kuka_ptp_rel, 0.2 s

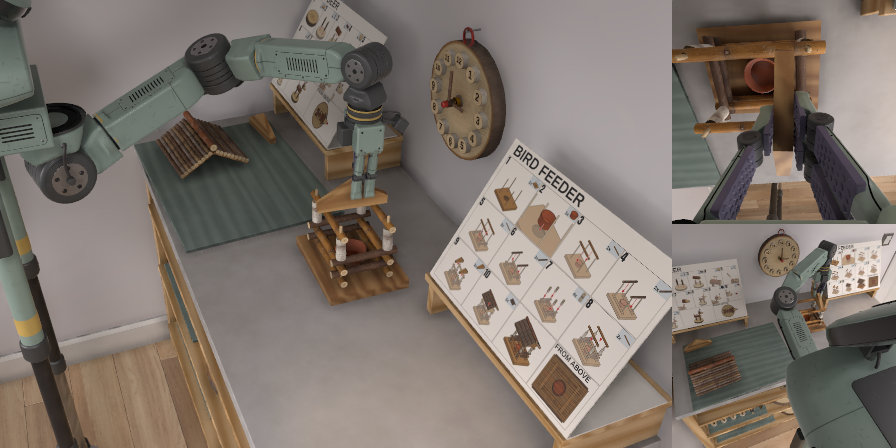R joints -13 114 86 71 68 102 -55, 750 -251 223, -2 1 -100, -10 -100 0, 15. Torso joints 604. Base. Camera 233 -1357 982, 32 76 -57, 92 -38 1

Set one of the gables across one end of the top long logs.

PTP_REL {A1 3.96, A2 -0.45, A3 1.68, A4 -4.65, A5 0.77, A6 0.09, A7 -1.28}
GRIP(9.3)
